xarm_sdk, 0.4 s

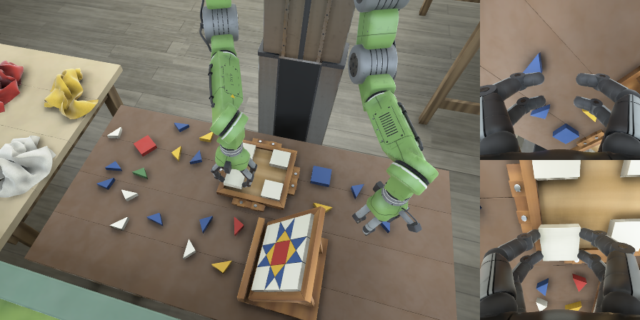R 316 -106 51, 0 0 -100, -1 100 0, 52, tips 18 -34 146, 18 34 146, -18 34 146, -18 -34 146. L 352 301 63, 0 0 -100, 69 -72 0, 39, tips 18 28 131, 18 -28 131, -18 -28 130, -18 28 131. Base. Camera 776 88 914, -51 -19 -84, -29 96 -4
right.set_servo_cartesian([315.9, -106.4, 51.1, 180.0, 0.0, -179.7])
right.set_gripper_position(353)
right.move_thumb(18.4, -34.2, 146.2)
right.move_index(18.4, 34.2, 146.4)
right.move_middle(-18.4, 34.2, 146.2)
right.move_ring(-18.4, -34.1, 146.4)
left.set_servo_cartesian([351.8, 301.1, 62.6, -180.0, 0.0, 44.0])
left.set_gripper_position(265)
left.move_thumb(18.4, 27.5, 130.8)
left.move_index(18.4, -27.8, 130.7)
left.move_middle(-18.4, -27.9, 130.4)
left.move_ring(-18.4, 28.1, 130.6)
base.move(0.0, 0.0, 0.0)

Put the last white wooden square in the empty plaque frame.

right.set_servo_cartesian([315.5, -106.1, 47.9, 179.8, 0.1, -179.7])
right.set_gripper_position(252)
right.move_thumb(18.4, -24.3, 144.2)
right.move_index(18.4, 19.2, 143.4)
right.move_middle(-18.4, 19.2, 143.2)
right.move_ring(-18.4, -19.2, 143.4)
left.set_servo_cartesian([352.0, 301.1, 62.6, -180.0, 0.0, 44.0])
left.set_gripper_position(267)
left.move_thumb(18.4, 27.3, 130.8)
left.move_index(18.4, -27.5, 130.8)
left.move_middle(-18.4, -27.4, 130.5)
left.move_ring(-18.4, 27.7, 130.7)
base.move(-0.1, 0.0, 0.0)
